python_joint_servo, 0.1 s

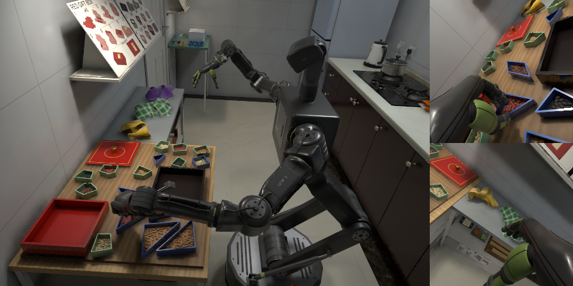R joints 43 70 -2 112 74 -101 22, 422 -413 241, 0 0 -100, 100 0 0, 96, tips 15 -12 123, 21 106 124, 4 106 125, -13 107 122, -28 104 102. L joints 66 51 -57 63 101 -59 -44, 620 340 65, 12 -12 -99, -72 67 -17, 13, tips 15 -33 124, 24 -61 125, 6 -61 125, -10 -40 66, -21 -39 60. Torso joints 337. Base. Camera 344 1011 798, 1 -84 -54, -100 -4 4
right.servo_j([0.759, 1.230, -0.039, 1.957, 1.284, -1.768, 0.384])
right.gripper.move(0.096)
right.move_thumb(0.015, -0.012, 0.123)
right.move_index(0.021, 0.106, 0.124)
right.move_middle(0.004, 0.106, 0.125)
right.move_ring(-0.013, 0.107, 0.122)
right.move_little(-0.028, 0.104, 0.102)
left.servo_j([1.153, 0.896, -0.986, 1.097, 1.761, -1.034, -0.766])
left.gripper.move(0.013)
left.move_thumb(0.015, -0.033, 0.124)
left.move_index(0.024, -0.061, 0.125)
left.move_middle(0.006, -0.061, 0.125)
left.move_ring(-0.010, -0.040, 0.066)
left.move_little(-0.021, -0.039, 0.060)
torso.move(0.337)
base.move(0.000, 0.000, 0.000)

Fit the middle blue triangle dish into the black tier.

left.servo_j([1.120, 0.894, -0.980, 1.098, 1.761, -0.997, -0.779])
